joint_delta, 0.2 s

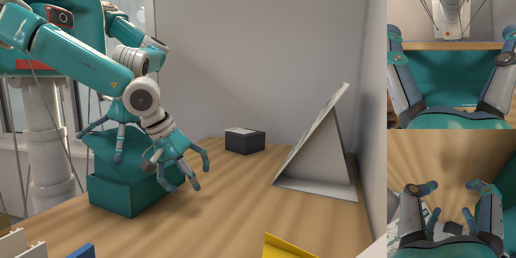R joints 68 5 -97 32 104 -33 -106, 576 -7 841, 26 36 -89, -76 65 4, 70, tips 0 -42 123, 42 0 123, 0 41 123, -42 0 123. L joints 60 4 -69 62 73 -90 19, 372 -19 899, -30 1 -95, -65 73 22, 126, tips 0 95 107, 95 0 108, 0 -96 108, -97 0 108. Torso joints 591. Base. Camera 829 -439 1057, -48 86 -20, 88 48 -2

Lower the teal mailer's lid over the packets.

R505509488525488509528501t500500500i500500500m500500500r500500500 L500499500497501499498500t500499501i500500500m500502501r502500501
